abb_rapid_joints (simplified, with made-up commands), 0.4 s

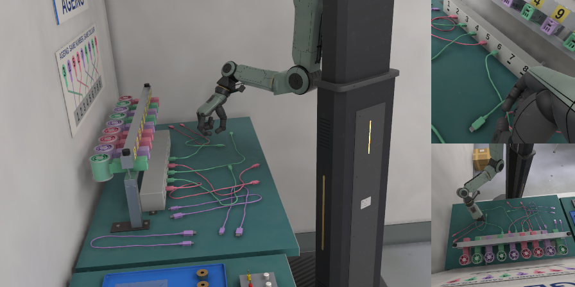R joints -12 -2 95 37 -86 -65, 407 208 41, -15 2 -99, 17 99 -1, 4, tips 22 40 128, 24 73 130, 8 52 90, -13 48 80. Torso joints 779. Base. Camera -1086 1090 713, 80 -47 -38, -53 -84 -7
MoveAbsJ [-12.5,-1.5,94.6,36.7,-86.1,-65.0], v10, fine, tool0;
g_MoveTo 3.7;
Set_thumb [22.3,39.9,128.3];
Set_index [24.1,73.2,130.3];
Set_middle [8.1,52.1,89.7];
Set_ring [-13.4,48.0,80.0];
Set_torso [778.7];
Set_base [0.0,0.0,0.0];

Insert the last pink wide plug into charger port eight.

MoveAbsJ [-12.8,-2.0,96.2,31.9,-76.1,-43.4], v100, fine, tool0;
g_MoveTo 3.5;
Set_thumb [22.4,39.9,128.3];
Set_index [23.4,73.4,130.8];
Set_middle [8.1,52.4,89.5];
Set_ring [-13.4,48.0,80.1];
Set_base [0.1,0.0,0.0];
